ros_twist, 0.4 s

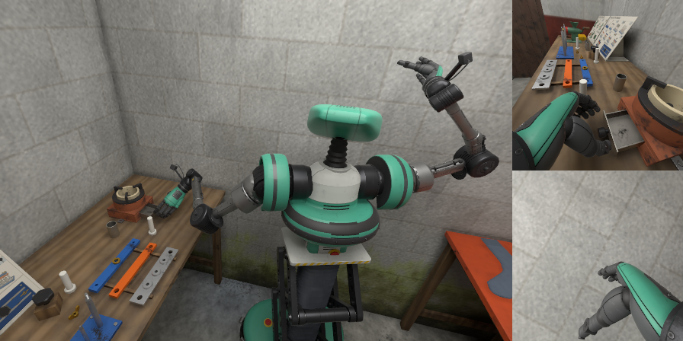R 204 -266 772, 86 44 25, 45 -89 3, 96, tips 15 -12 123, 21 106 124, 4 106 125, -13 107 122, -28 104 102. L 331 680 60, 16 65 -74, 97 -24 0, 59, tips 15 -11 125, 21 -85 125, 4 -85 126, -13 -85 122, -28 -86 109. Base. Camera -683 343 871, 86 -10 -51, -8 -100 5

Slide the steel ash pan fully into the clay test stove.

right_twist: {linear: {x: 0.000, y: 0.000, z: 0.000}, angular: {x: 0.00, y: 0.00, z: 0.00}}
right_gripper: {position: 0.096}
right_thumb: {thumb_x: 0.000, thumb_y: 0.000, thumb_z: 0.000}
right_index: {index_x: 0.000, index_y: 0.000, index_z: 0.000}
right_middle: {middle_x: 0.000, middle_y: 0.000, middle_z: 0.000}
right_ring: {ring_x: 0.000, ring_y: 0.000, ring_z: 0.000}
right_little: {little_x: 0.000, little_y: 0.000, little_z: 0.000}
left_twist: {linear: {x: 0.000, y: 0.001, z: -0.055}, angular: {x: 0.00, y: 0.00, z: 0.00}}
left_gripper: {position: 0.059}
left_thumb: {thumb_x: 0.000, thumb_y: -0.006, thumb_z: 0.000}
left_index: {index_x: 0.000, index_y: 0.005, index_z: 0.000}
left_middle: {middle_x: 0.000, middle_y: 0.002, middle_z: 0.000}
left_ring: {ring_x: 0.000, ring_y: 0.000, ring_z: 0.000}
left_little: {little_x: 0.000, little_y: 0.000, little_z: 0.000}
cmd_vel: {linear: {x: 0.000, y: 0.000}, angular: {z: 0.000}}
